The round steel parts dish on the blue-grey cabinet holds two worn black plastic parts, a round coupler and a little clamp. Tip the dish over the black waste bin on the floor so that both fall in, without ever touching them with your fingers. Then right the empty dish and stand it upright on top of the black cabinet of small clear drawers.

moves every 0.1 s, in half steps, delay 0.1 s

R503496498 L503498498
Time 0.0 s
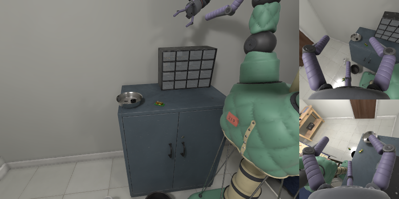C528 R546490488433542439429485568102e617433450 L529483344441531575566465566102e648436299

R498500497503500500500
R489508495506498501500
R475518493514496502500
R461528491524492503500
R449536490534488503500
R442540488540486504500 L503496498
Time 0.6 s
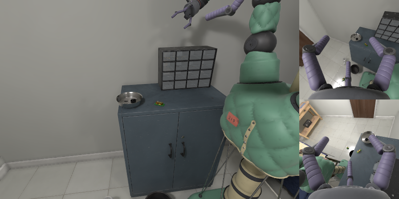C528 R542493487434546441427480566102e617433450 L529483344441531575566465566102e648436299

R436542487542484504500
R436542487542484504494
R436544487542482504500
R436544487541480503479
R436546487541480503500
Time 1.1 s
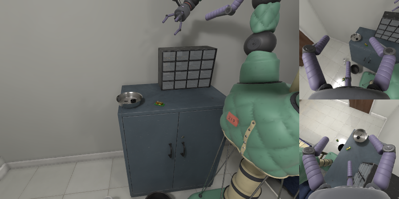C528 R529503485439560449421461548100e616434452 L529483344441531575566465566102e648436299

R436544487540478501473
R438544485540478501500
R438544485539476499471
R438546485539476499500
R438546485538476498482
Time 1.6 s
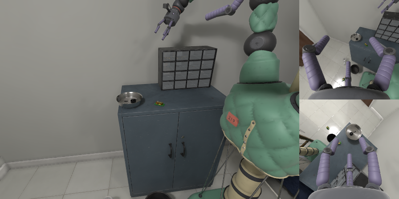C528 R514513482446574459416451521053e610437456 L529483344441531575566465566102e648436299

R440548484536474496500
R441548486536474496500
R441548486535472494500
R441548486535472494500
R443550486533472494500
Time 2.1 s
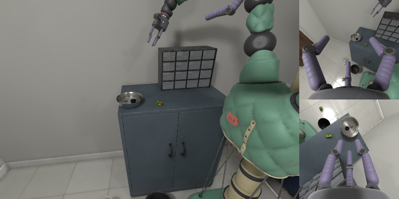C528 R501524479456585470413451491035e600440459 L529483344441531575566465566102e648436299

R448550486533472494500
R453550487527476493500
R459550487521480495500
R467542489515486497500
R480532492
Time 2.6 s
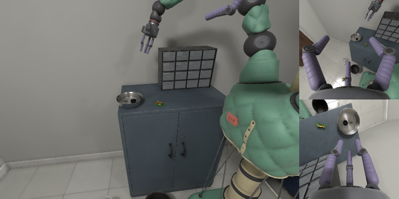C528 R489536477465592482415460465036e587446461 L529483344441531575566465566102e648436299

R491518494
hold
hold
hold
hold
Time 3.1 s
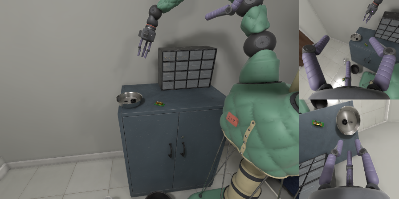C528 R486541476466593484416462460036e584448461 L530483344441531575566465566102e648436299

hold
hold
R505494497
R505492497
R505492497
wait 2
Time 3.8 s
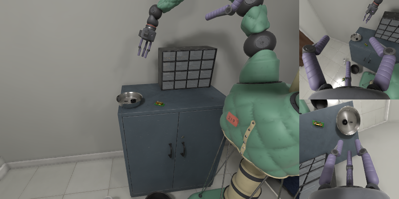C528 R487540476466593484416462460036e584448461 L529483344441531575566465566102e648436299

hold
R503498498 L503500498
R503506498e496510501 L503506498e497508500
R503516498e496520501 L503518498e497520500
R503530498e496536501 L503530498e497534500
R503542500e496546501 L503542498e497544500
R502552499e494554502 L503552498e494548499
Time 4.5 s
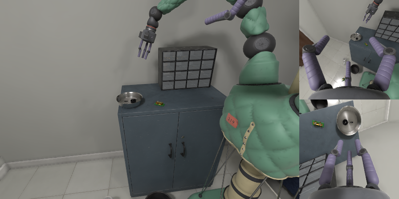C528 R487543475466593484416462460035e584450461 L529486344441531575566465566102e648439299

R502560499e494556502 L503560498e493552500
R503554498e496554501 L502556499e494550499
R503550498e496552501 L503552498e496550501
R504542499e498548501 L504544499e497548500
R503544498e496550501 L504546499e497548500
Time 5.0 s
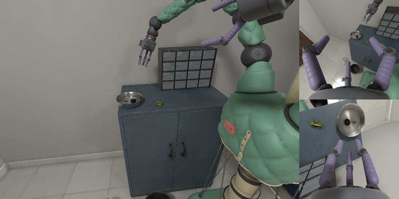C528 R487555476466593484416462460036e583461461 L529498344441531575566465566102e648450299

R503546498e496550501 L503546498e496548498
R502544499e497554500 L502546499e496550498
R502546499e497554500 L503548498e497552500
R503546498e497554500 L503548498e497552500
R503548498e496554501 L503550498e497552500
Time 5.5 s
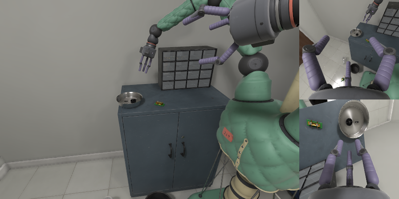C528 R487564476466593484416462460036e583472461 L529507344441531575566465566102e648460299

R503550498e496554501 L503550498e497552500
R502548499e496554501 L503550498e497552500
R502548499e497554500 L503548498e497552500
R503546500e497554500 L503548498e497552500
R503546498e497552500 L504546499e497552500
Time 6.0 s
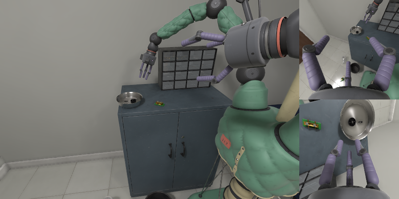C528 R487576476466593484416462460036e583483461 L529519344441531575566465566102e648471299

R503546498e497552500 L503546498e497550500
R503546498e496550501 L502546499e497550500
R502546499e496552501 L502548499e496548498
R502546499e497552500 L502548499e497552500
R502542499e499552498 L503544498e499550498
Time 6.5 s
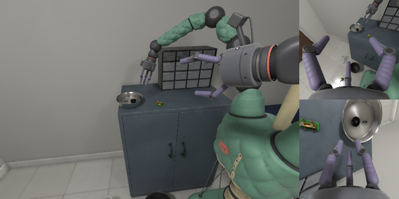C528 R487587475466593484416462460036e583493461 L529530344441531575566465566102e648482299

R503532498e502548499 L503532498e502550499
R504518499e502534499 L503520498e502534499
R503508498
hold
hold
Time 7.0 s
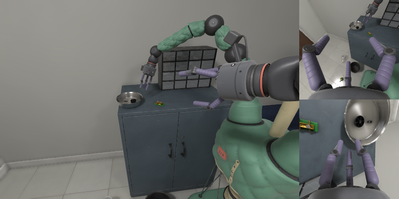C528 R487594476466593484416462460036e584502461 L529536344441531575566465566102e648491299

hold
hold
R498508501
R494520502
R486540500
R482556498
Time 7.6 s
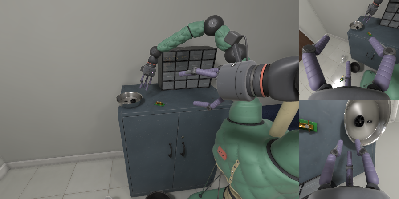C528 R486595476466593484416462460035e583502461 L529537344441531575566465566102e648490299

R477566495
R478566494
R481556491
R486546490
R490530493
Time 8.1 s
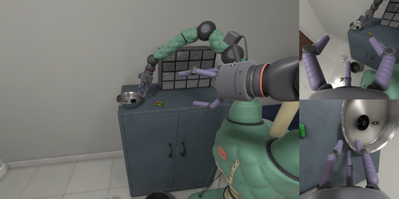C528 R482609475466593484416462460035e576509463 L529537344441531575566465566102e648490299

R494518495
R498506497
hold
hold
R502496499502500499464
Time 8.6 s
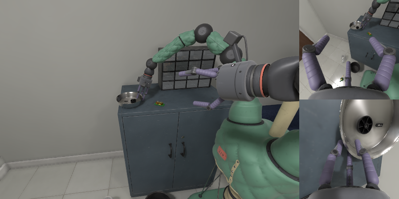C528 R480613474466593484416462460035e573511464 L529537344441531575566465566102e648490299

R502496499
hold
hold
hold
hold
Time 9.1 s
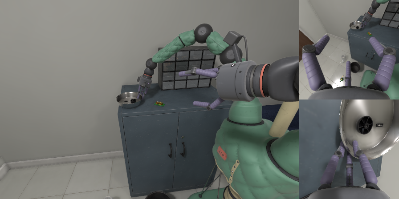C528 R480613474466593484416463460022e573511464 L529537344441531575566465566102e648490299

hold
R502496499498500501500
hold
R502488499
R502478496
